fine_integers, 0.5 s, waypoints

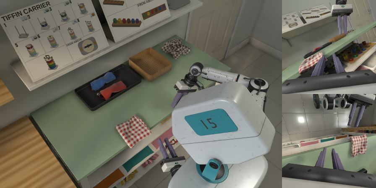R 474 -378 850, 13 35 -93, 32 87 37, 23. L 393 -179 789, 89 -45 1, -42 -85 -33, 32. Base. Camera -12 417 1942, 47 -49 -74, -72 -70 0
47449,-37800,85031,5336,29718,5766,2317,39277,-17860,78915,19807,-8341,21610,3208,0,0,0

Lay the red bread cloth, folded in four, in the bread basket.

47441,-37791,85024,5325,29728,5766,2317,40423,-15182,78586,19608,-3873,19907,3708,-5,8,-1
